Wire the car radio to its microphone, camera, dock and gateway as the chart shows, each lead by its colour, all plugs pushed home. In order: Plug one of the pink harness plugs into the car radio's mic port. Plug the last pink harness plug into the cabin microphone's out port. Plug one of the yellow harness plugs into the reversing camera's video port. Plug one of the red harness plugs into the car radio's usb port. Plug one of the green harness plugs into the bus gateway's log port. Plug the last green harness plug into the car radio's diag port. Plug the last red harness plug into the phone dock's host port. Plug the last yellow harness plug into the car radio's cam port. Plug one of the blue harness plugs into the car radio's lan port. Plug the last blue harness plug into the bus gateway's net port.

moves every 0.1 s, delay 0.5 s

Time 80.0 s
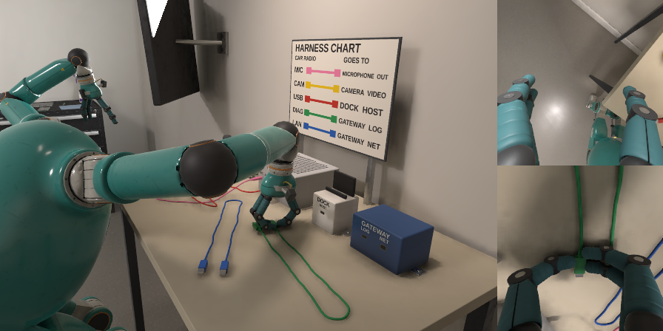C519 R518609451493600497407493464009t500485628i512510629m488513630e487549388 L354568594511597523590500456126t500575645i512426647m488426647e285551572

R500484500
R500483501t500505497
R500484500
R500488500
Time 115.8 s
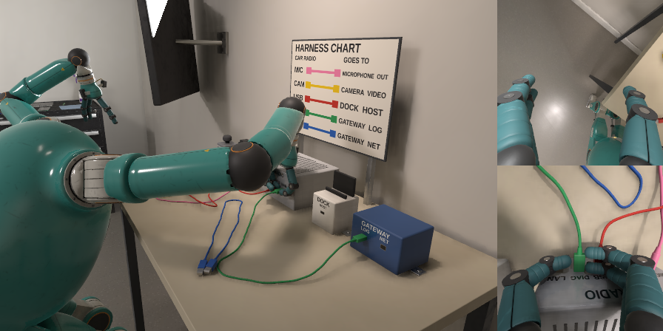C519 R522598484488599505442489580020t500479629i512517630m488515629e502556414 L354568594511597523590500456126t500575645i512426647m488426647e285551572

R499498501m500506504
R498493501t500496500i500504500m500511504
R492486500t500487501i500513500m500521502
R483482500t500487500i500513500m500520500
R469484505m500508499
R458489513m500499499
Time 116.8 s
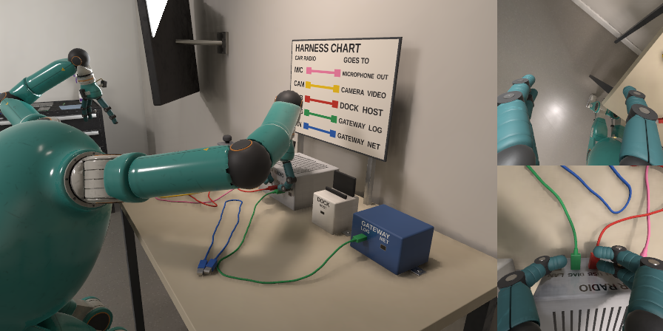C519 R518593484488599504442489580042t500471630i512528631m488534632e501555413 L354568594511597523590500457126t500575645i512426647m488426647e285551572

R453500522500474499500
R452500521500470499500
R452500522500468499500
R452500522500468498500e499495547
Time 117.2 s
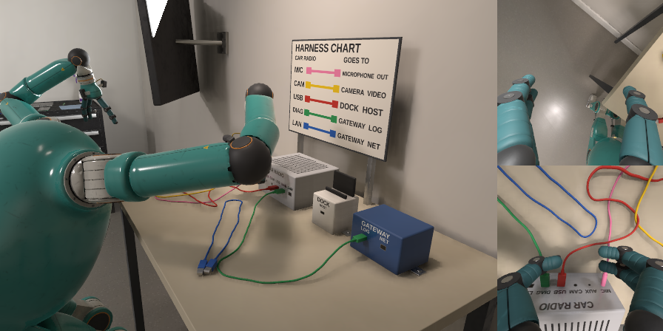C519 R496590491488599503436490576048t500467629i512532631m488532631e503554420 L354568594511597523590500456126t500575645i512426647m488426647e285551572

R452500521501468498500e495488544
R451500521501468499500e491489548
R452500521501468499500
R452500521501468499500e484492550
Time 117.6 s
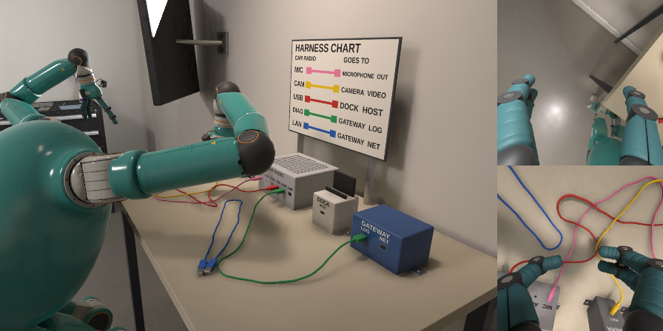C519 R475590500490599499411492544048t500467629i512532631m488532631e505555437 L354568594511597523590500456126t500575645i512426647m488426647e285552572

R452500521501468499500e480489548
R452500522502467500500e476490547
R452502521502468500500
R452504520502468500500
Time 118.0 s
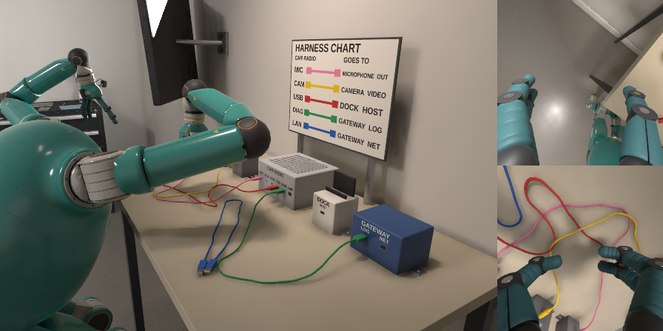C519 R456590508494600496400494504048t500467629i512532631m488532631e502551452 L354568594511597523590500457126t500575645i512426647m488426647e285551572

R455507519502468500500
R460510517502469501500
R468512514502472501500
R475512511502477501500
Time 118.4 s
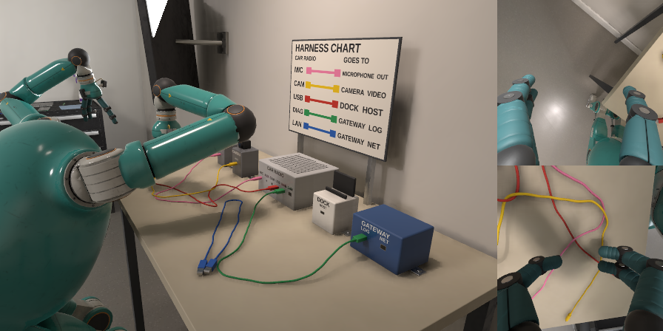C519 R436590517498600495410496456048t500467629i512532631m488532631e493547474 L354568594511597523590500457126t500575645i512426647m488426647e285551572

R483510507502484501500
R488508504501491500500
R494504502501496500500
hold
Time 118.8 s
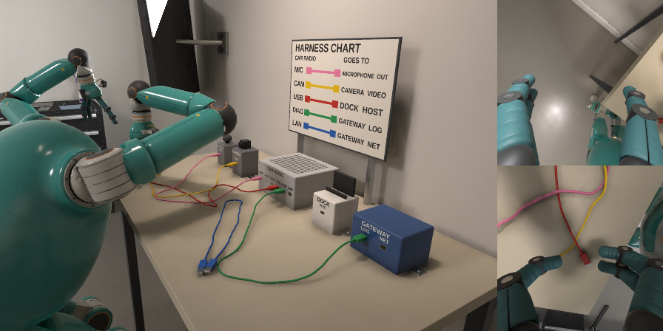C519 R416593525500600497441498420048t500467629i512532631m488532631e480548491 L354568594511597523590500457126t500575645i512426647m488426647e285551572

R501500500
hold
hold
hold
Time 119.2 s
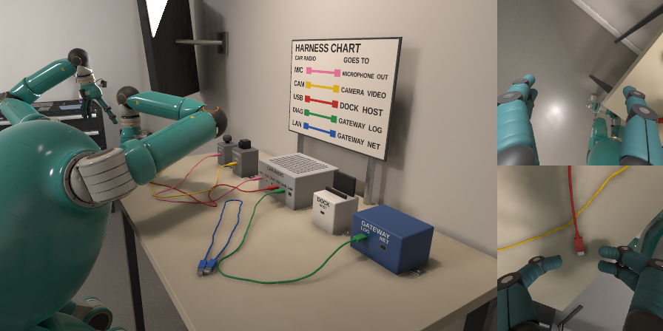C519 R408598528500600499463500407048t500467629i512532631m488532631e474552498 L354568594511597523590500456126t500575645i512426647m488426647e285551572

R505509498500497500500t500508500i500492500m500492500
R510518497500495500500t500511500i500489500m500489500
R510522497500494500500t500507500m500490500
R507522498500495500500t500503500i500495500m500495500
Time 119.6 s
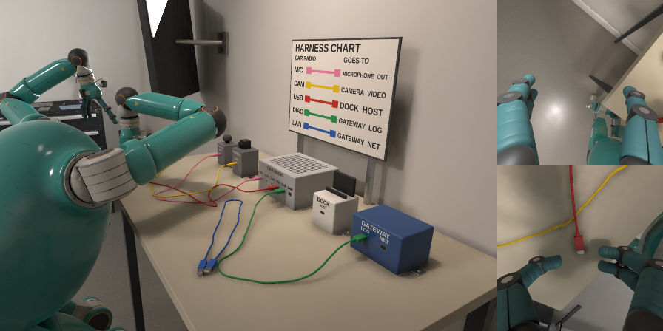C519 R407598528500600500464500407048t500467629i512532631m488532631e474552498 L354568594511597523590500456126t500575645i512426647m488426647e285551572

R503518499500497500500t500501500i500497500m500497500
R501511500m500499500
R500506500t500502500i500499500
Rt500500499i500498499m500498499
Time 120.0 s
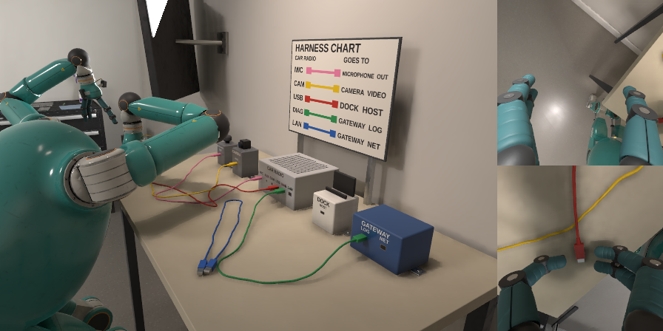C519 R410603528500600500469500405033t500475629i512524631m488524631e476555497 L354568594511597523590500456126t500575645i512426647m488426647e285551572

Rt500503499i500496499m500496499
Rt500504498i500495498
Ri500496499m500495499
Rt500503499i500496499
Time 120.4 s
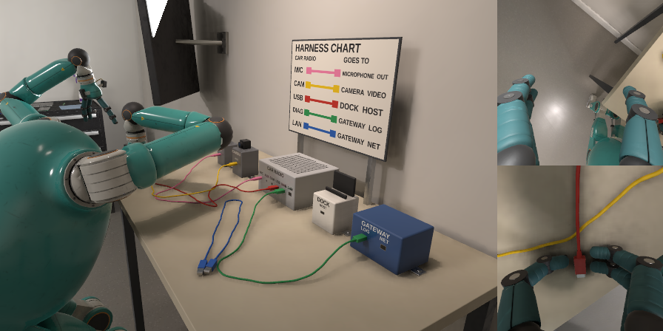C519 R411609527500600500472500404027t500477629i512521630m488521630e478560496 L354568594511597523590500456126t500575645i512426647m488426647e285551572

Rt500502500i500497500m500496500
Rt500502500i500497500m500497500
Rt500503500m500497500
Rt500503500i500497500m500497500
Rt500503500m500497500
Rt500503500i500497500m500496500
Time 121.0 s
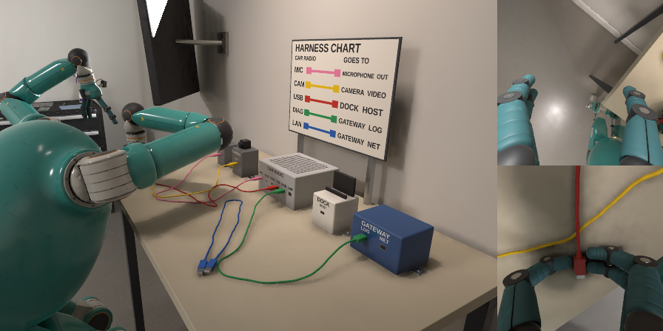C519 R411610527500600500472500404018t500481627i512515629m488516629e478560496 L354568594511597523590500456126t500575645i512426647m488426647e285551572

Rt500503499
R500500500t500504499i500498500m500495499
R500499500i500498500
R500497500
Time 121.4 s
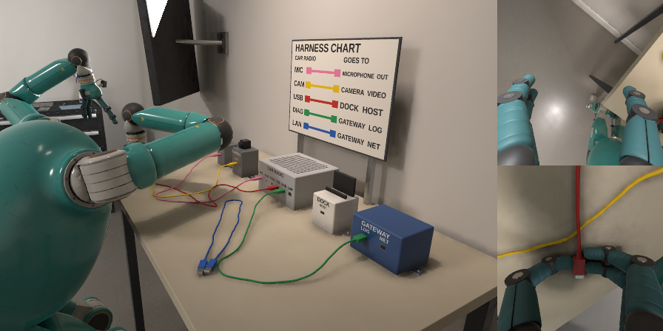C519 R411610527500600500472500404012t500483628i512512629m488513629e478560496 L354568594511597523590500456126t500575645i512426647m488426647e285551572

R500493500t500504498i500497499
R500490500m500495498
R500487500t500505498
R500484500
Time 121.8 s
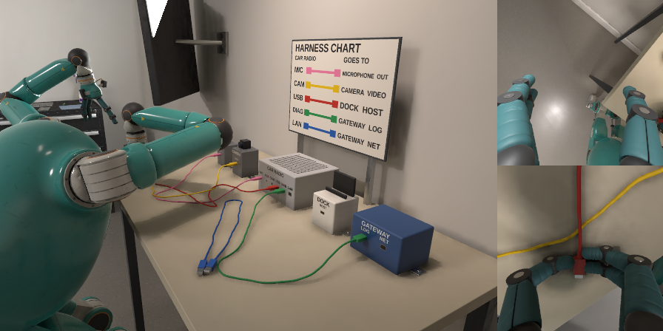C519 R411610527500600500472500404010t500484628i512510629m488513630e478560496 L354568594511597523590500456126t500575645i512426647m488426647e285551572

R500483500
R500484500
R500488500
R500493500
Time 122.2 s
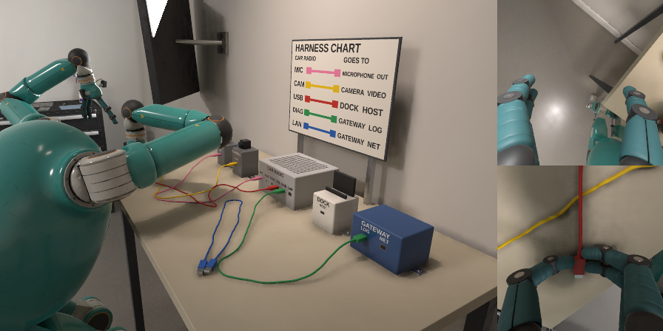C519 R411607527500600500472500404010t500484628i512510629m488512630e478558496 L354568594511597523590500456126t500575645i512426647m488426647e285551572

R500497501
hold
R500500500
hold
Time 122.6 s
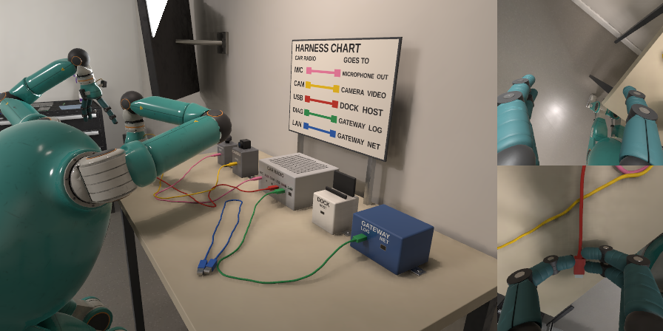C519 R411600527500600500472500404009t500485629i512510629m488512630e477554496 L354568594511597523590500456126t500575645i512426647m488426647e285551572

R502499499t500506498i500496499m500493498
R509493493t500508496i500494497m500491496
R518487486500502500500e514485481
R529486478499506500500t500509495i500494497m500491496e523478467
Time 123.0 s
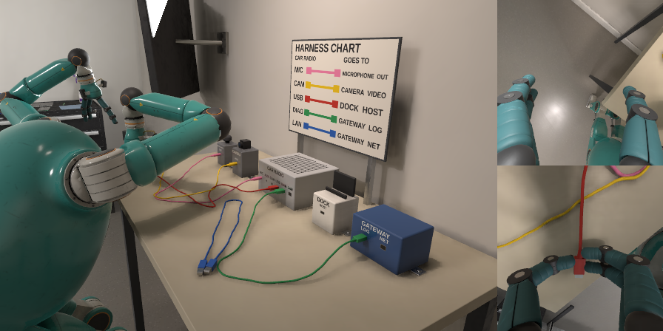C519 R411598527500600500472500404009t500485629i512510629m488512630e477553496 L354568594511597523590500456126t500575645i512426647m488426647e285551572

R538487472499510500500e528483458
R542492468499515500500
R543496467499520500500
R543499467498524499500
R543500467498527499500
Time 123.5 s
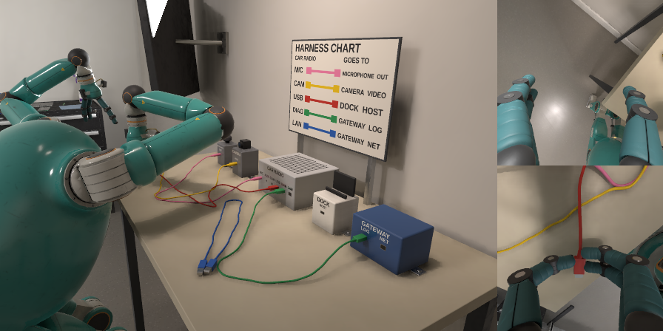C519 R417594523500600500470500405009t500485629i512509629m488512631e483548488 L354568594511597523590500456126t500575645i512426647m488426647e285551572

R543500467498528499500
R543500468498528500500
R543500468498528500500
R543500468498528500500
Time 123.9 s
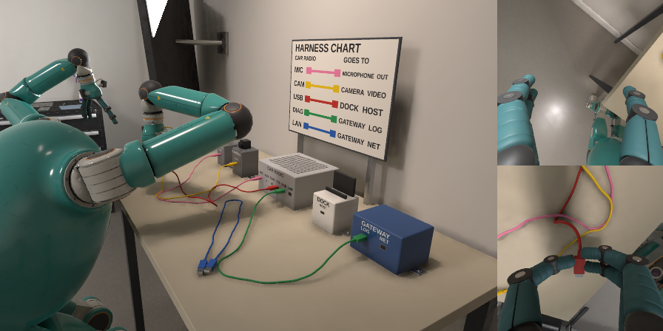C519 R433591512500600500451500413009t500485629i512509629m488512631e494547472 L354568594511597523590500456126t500575645i512426647m488426647e285552572

R543500467499529500500
R543500467499528500500e490500441
R543500467498528500500e486498445
R544500467498528500500
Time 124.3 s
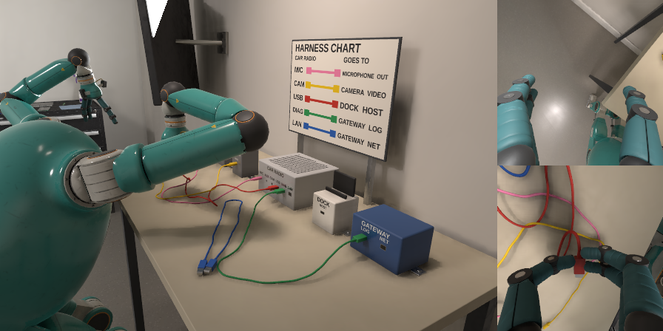C519 R452591498499600497420498440009t500485629i512509629m488512631e502548446 L354568594511597523590500456126t500575645i512426647m488426647e285552572

R544500468499528500500
R543500468499528500500
R543500468499528501500
R543500467499529501500
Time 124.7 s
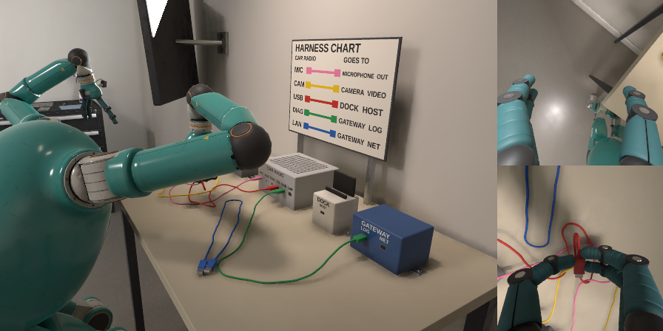C519 R473591482497600496401496483009t500485629i512509629m488512631e500548413 L354568594511597523590500456126t500575645i512426647m488426647e285551572

R543500467499529500500
R543500468499527500500
R543500468499525500500
R543501469499522500500
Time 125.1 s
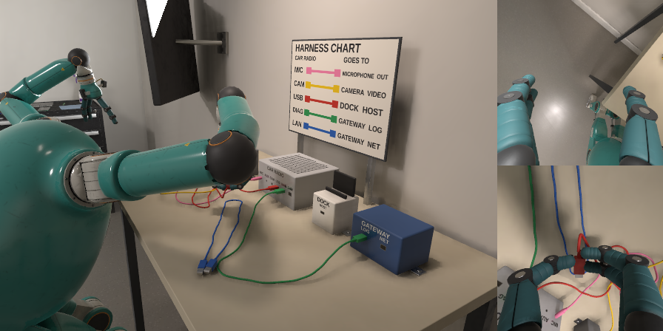C519 R490591470494600497402495521008t500485629i512509629m488512631e494548399 L354568594511597523590500456126t500575645i512426647m488426647e285551572

R542504473500517500500
R541507477500513500500
R534511488500507500500
R527514497
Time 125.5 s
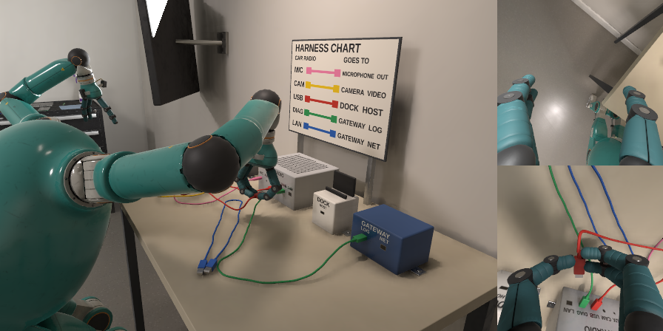C519 R512591454491600499423494563008t500485629i512509629m488512631e486547388 L354568594511597523590500456126t500575645i512426647m488426647e285551572

R517513503
R510509504
R505505503
R502502501500501499500
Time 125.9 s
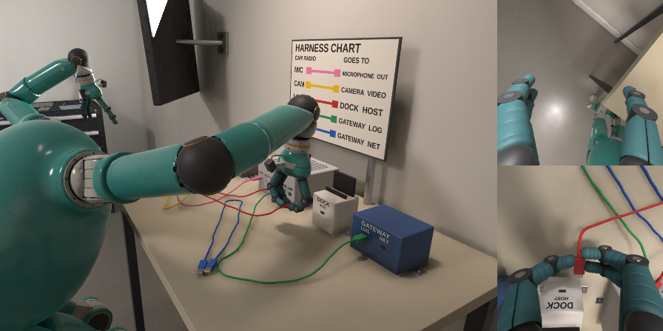C519 R530594443490599501441493580008t500485629i512509629m488512631e487548389 L354568594511597523590500456126t500575645i512426647m488426647e285551572

hold
hold
hold
hold
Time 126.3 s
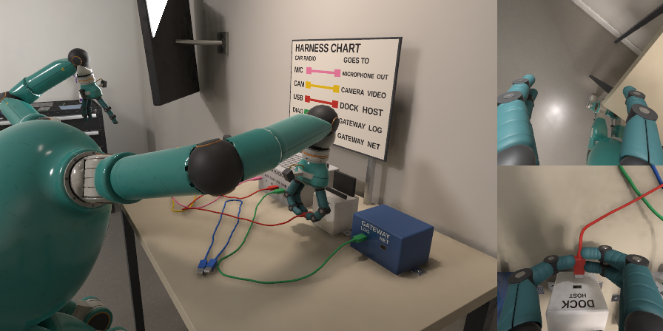C519 R536598444490599501441493580008t500485629i512509629m488512631e490549391 L354568594511597523590500456126t500575645i512426647m488426647e285551572

hold
R505497503499500499500
R510495505499500498500
R509498505
R506502503500500499500
